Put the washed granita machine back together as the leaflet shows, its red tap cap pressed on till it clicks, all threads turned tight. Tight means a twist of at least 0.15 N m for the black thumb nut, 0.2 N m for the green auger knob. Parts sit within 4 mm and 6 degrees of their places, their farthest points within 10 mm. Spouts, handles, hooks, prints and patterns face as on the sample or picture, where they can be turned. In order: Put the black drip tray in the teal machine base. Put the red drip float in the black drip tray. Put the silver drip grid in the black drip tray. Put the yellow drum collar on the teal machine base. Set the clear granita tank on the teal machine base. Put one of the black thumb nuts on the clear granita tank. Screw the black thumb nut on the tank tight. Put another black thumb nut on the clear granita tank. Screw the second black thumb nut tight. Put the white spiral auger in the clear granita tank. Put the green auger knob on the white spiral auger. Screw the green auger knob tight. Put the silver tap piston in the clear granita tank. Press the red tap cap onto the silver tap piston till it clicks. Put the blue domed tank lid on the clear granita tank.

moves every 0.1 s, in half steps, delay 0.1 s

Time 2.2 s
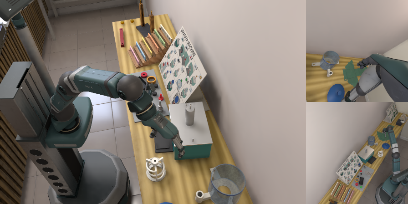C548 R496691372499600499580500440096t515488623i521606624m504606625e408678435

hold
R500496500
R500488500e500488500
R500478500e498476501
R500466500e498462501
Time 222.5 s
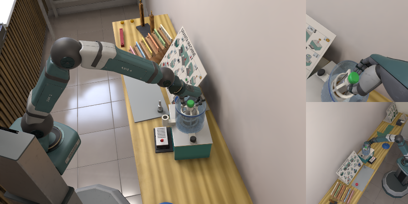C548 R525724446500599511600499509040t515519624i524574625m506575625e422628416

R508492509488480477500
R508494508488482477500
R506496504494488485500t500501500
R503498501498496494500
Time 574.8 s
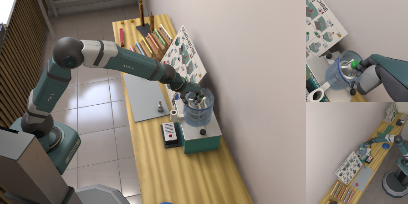C548 R525725447503600492593500536030t515524624i524568626m506570626e423629417

R495500504471456484500t500496500
R496502506473460483500t500511500i500495500m500495500
R498504505485476489500t499511500i500495500
R498506505494490496500t500507500m501496500
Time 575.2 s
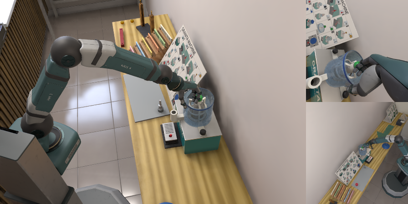C548 R525725447518596477580499560034t515520625i524570626m506569625e422628418

R499504503498498501500t500505500i500494500m501496501
Rt500505500m500496501
Ri500495500m500496501
Rt500505500i500494500m500494500
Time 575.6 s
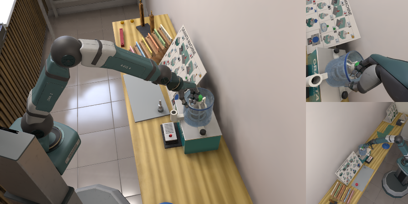C548 R524725447519595476579500562021t515527625i524563626m506564626e422628418

Rt500500499i500494500m500494500
Ri500494500m500494500
Ri500494500m500494500
R500500500503502501500i500494500m500494500
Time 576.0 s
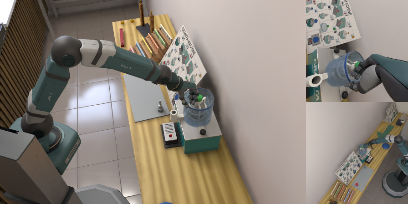C548 R524725447519595476579500562015t515527624i524556626m506557626e422628418

R502500499509514505500t500501500i500497499m500499499
R504498498515524511500t501511498i499496498m500496497
R503498497518528512500t502524493i498491495m499491494
R503498497520530511500t504535485i496486492m499485491
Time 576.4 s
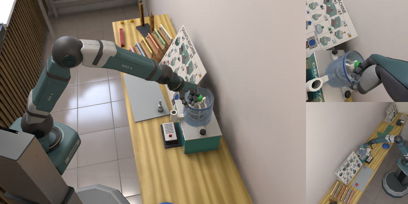C548 R524725447510598483586500550005t514530624i523549624m506551623e423629418

R506498498519530509500t505535484i497487493
R509498501518528507500t506533484i498491495m499489494
R506504499510518504500t506524489i501494498m501493496
Rt507526488i501493497m500492496
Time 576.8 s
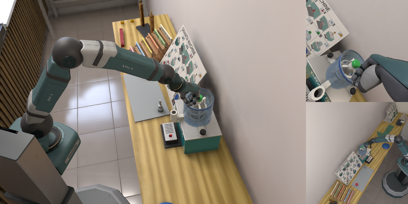C548 R524725447502600493594500535000t512538621i520543620m505545621e423629417

Rt503500502i502510504m501506503
R503504503500500500500t505513496i501504501m501500500
Rt503497503i504506504m501504504
Rt504512497i501500500m500497499
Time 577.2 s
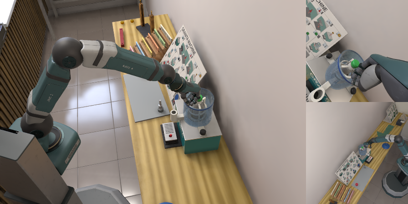C548 R524724447502600494594500534000t512538622i522548623m506548623e423629417

Rt505524490i498493497m499491496
Rt507534482i496487492m498486491
R503508503t507532483i498490494m499488492
R506506504t505519491i500501499m500498496
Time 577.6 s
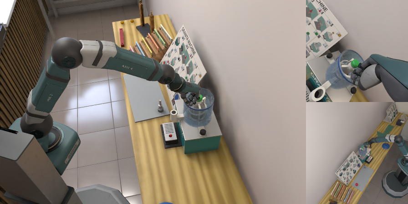C548 R524724446502600494594500534000t512540623i523544621m506547623e423629417

Rt503496499i500518504m501514501
R506504504t503481502i502525505m501520503
R506504504498496496500t503478502i502521503m501524503
R500504504487480495500t503478502i500516501m500515501
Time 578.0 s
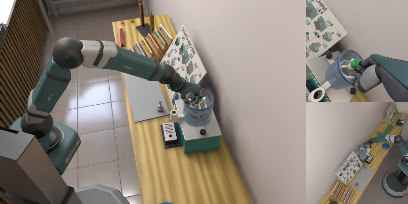C548 R525724447503600493594500535020t514530623i525565625m506566625e423629417

R493506505476464489500t503481501m500508500
R495502504471456484500t501495500
R495502504473460483500t500510500i500497500m500496500
R498504505483474490500t499510500i500497500
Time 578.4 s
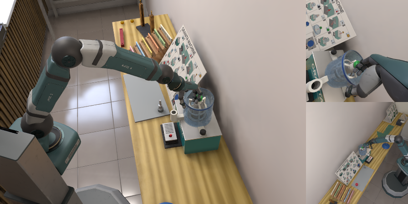C548 R525725447514597480583500556042t516515624i524571625m506572625e422628418

Rm501496500
R499504503t499504500i500497500m501496500
R499504503500500500500t500503501i500497501m501497501
Rt500503501m500497501
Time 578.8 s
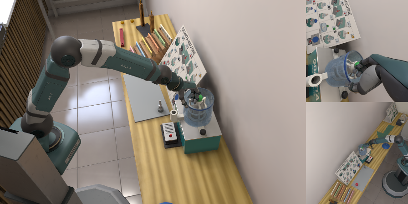C548 R524725447519595476579500562027t515525624i524567625m506565625e422628418

R500500500t500504500i500496500m500496500
Rt500506500i500494500m500495500
Rt500502499i500494500m500495500
Ri500495500m500496500
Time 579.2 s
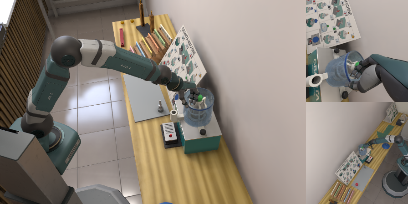C548 R524725447519595476579500562018t515528625i524562626m507560625e422628418

R501500502503502501500i500494500m500495500
R503500501509512507500i500494500m500495500
R504498498515524511500t500501500i500494500m500495500
R505498496518530512500i500494500m500495500
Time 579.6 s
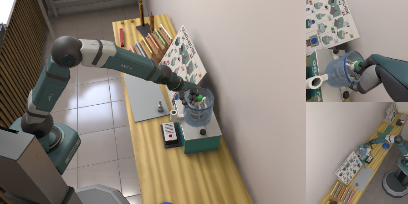C548 R524725447515597479582500557013t515527624i524555626m507555625e422628418

R503498497520530511500t501507499i499497499m500499499
R501500497519530509500t502519494i498493496m499494496
R501500497518526507500t504532488i496487493m499489493
R504498498510516504500t506537483i496486491m498487491
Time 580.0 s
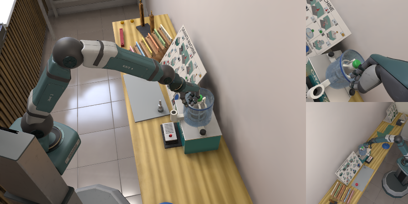C548 R524725447504600491592500538003t513531624i522547624m506550623e423629417

Rt506534484i498492494m499491494
R508500503t506532485i499495498m497489494
Rt506527488m498490496
Rt507527487i498494498m499490495
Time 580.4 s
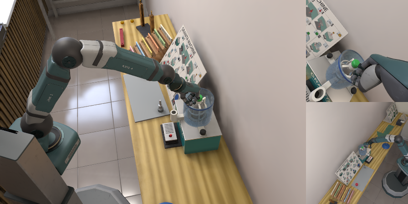C548 R524725447502600494594500534000t512539622i521541620m506546621e423629417

Rt507528486m499490494
Rt507530485m499490494
hold
Rt507529485i497495497
R505504502t505517492i499503500m500500498
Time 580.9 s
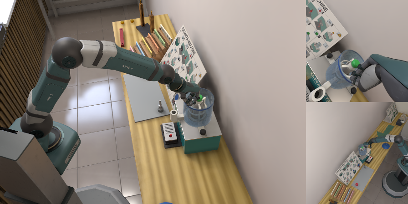C548 R524724447502600494594500534000t512539622i522541621m505546622e423629417

Rt503496500i502523505m501517502
Rt503483502i503528504m501523503
R503502503497496499500t503480503i503526504
R500504504487480495500t503479503i500516501m501515503
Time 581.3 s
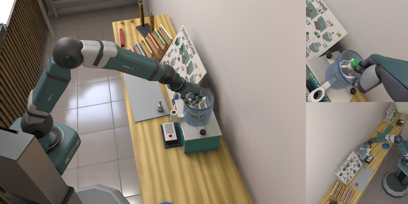C548 R525724447502600494594500534014t514534622i525562625m506563624e423629417

R495504504477464488500t502482502m500508501
R495502504471456484500t500495500
R496502506473460483500t499512500i500494500m500494500
R498504505483474490500t499511500i500494500m500495500
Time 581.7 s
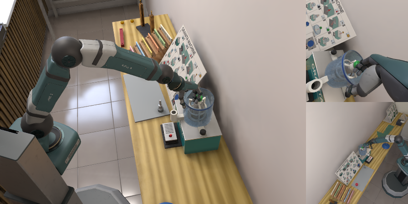C548 R525725447514597480583500556042t516515625i524572626m506572625e422628418

Ri500493500m501496501
Rt500506500i500493500m500495500
R500504500500500500500t500506499i500494499m500496500
Ri500493500m500495500
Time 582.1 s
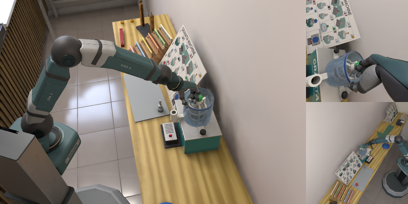C548 R525725447519595476579500562022t515527625i524563626m506564625e422628418

R500500500t500500499i500494500m500495500
Ri500495500m500495500
Ri500494500m500495500
Ri500494500m500495500
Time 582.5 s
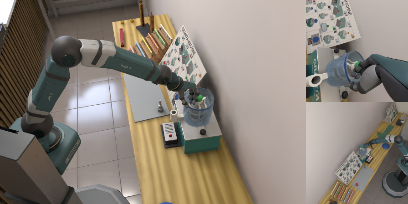C548 R525725447519595476579500562015t515527624i524556626m506558625e422628418

R500500500503502501500i500495500m500495500
R502500499509514505500m500495499
R504500498515524511500t501505500i499496499m500498499
R503498497519528514500t502517496i497492496m500494496
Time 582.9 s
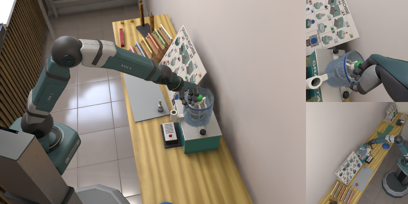C548 R525725447513597480584500555010t515527624i524551626m506552625e422629418

R503498497520530511500t503530489i496486493m499489493
R504498498521530508500t505536483i495485491m499486491
R506498499518528507500t505533484i497491494m499491494
R507500501510516504500t507533485i497493497m499489494
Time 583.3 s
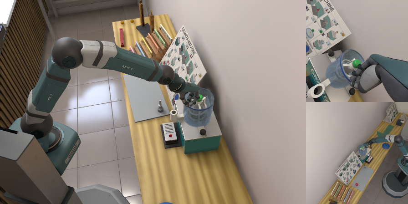C548 R524725447504600491592500538000t512537621i521539620m505546621e423629417

Rt507527487i497493497m500491495
Ri497491496
Ri497490495
hold
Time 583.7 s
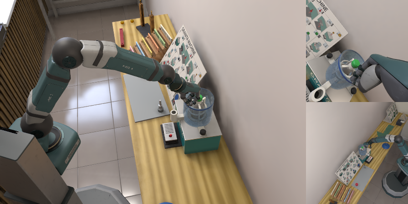C548 R524725447502600494594500534000t512539621i521540621m505546621e423629417

hold
R503502503i497493496m500491495
Rt506516494i501504501m500500499
Rt504496501i503520504m501515503
R503502503499498498500t504483503i503531504m501521503
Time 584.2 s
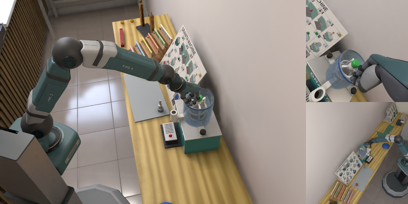C548 R524725447502600494594500534000t512539621i522544623m505549622e423629417

R504502505489482494500t504480503i503526503m501524504
R498504505478466490500t503478503i500519501
R493506505471456484500t502482502
R495500504473458483500t500507501i499494500m500495500
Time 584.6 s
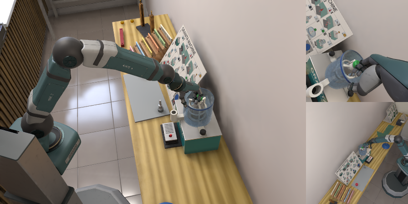C548 R525725447509598484588500548037t516519624i524570626m506571625e423629418

R497502503482472488500t500512500i500494500m501495500
R500504504t499512500m501495500
Rt500509499i500493499m500495500
Rt500506499m500496500
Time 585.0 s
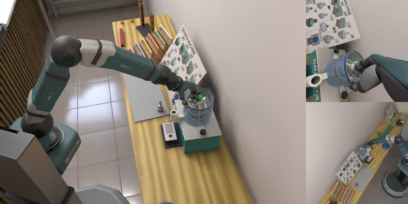C548 R524725447519595476579500562023t515527625i524565626m506565625e422628418

Rt500501499i500494500m500495500
Ri500496500m500495500
Ri500496500m500495500
Ri500495500m500495500
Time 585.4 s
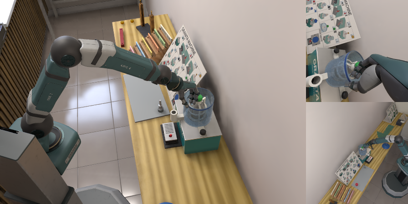C548 R524725447519595476579500562017t515527624i524558625m506560625e422628418

R500500500t500501500i500495500m500495500
R500500500501502502500i500495500m500495500
R502500499507512506500i500496500m500495500
R504500498515522511500t501506499i499499499m500499499
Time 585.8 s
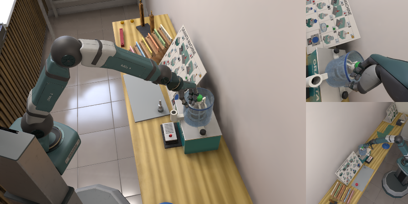C548 R524725447518596477579500561011t515527624i524553625m506554625e422628418

R503498497518528512500t502517495i498494497m500495496
R503498497520530511500t504530489i497489494m499490493
R504498498519530509500t505537483i496485492m499486491
R506498499518528507500i497489494m499490494
